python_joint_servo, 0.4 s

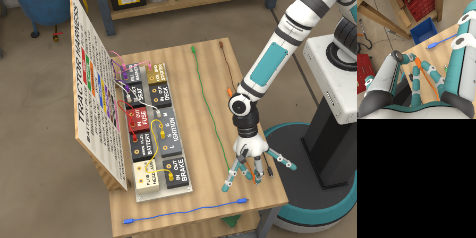R joints -21 28 121 63 40 51, 458 307 94, -7 59 -81, 10 -80 -59, 21, tips 0 -17 147, 112 -36 130, 12 15 147, -12 15 147, -112 -37 130. Torso joints 745. Base. Camera 731 747 1171, -6 -55 -84, -98 18 -5
arm.servo_j([-0.364, 0.496, 2.104, 1.099, 0.698, 0.887])
arm.gripper.move(0.021)
arm.move_thumb(0.000, -0.017, 0.147)
arm.move_index(0.112, -0.036, 0.130)
arm.move_middle(0.012, 0.015, 0.147)
arm.move_ring(-0.012, 0.015, 0.147)
arm.move_little(-0.112, -0.037, 0.130)
torso.move(0.745)
base.move(0.000, 0.000, 0.000)

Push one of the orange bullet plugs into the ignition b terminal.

arm.servo_j([-0.299, 0.499, 1.903, 0.561, 0.830, 1.141])
arm.gripper.move(0.006)
arm.move_index(0.113, -0.036, 0.129)
arm.move_middle(0.003, 0.013, 0.144)
arm.move_ring(-0.003, 0.013, 0.144)
arm.move_little(-0.112, -0.037, 0.129)
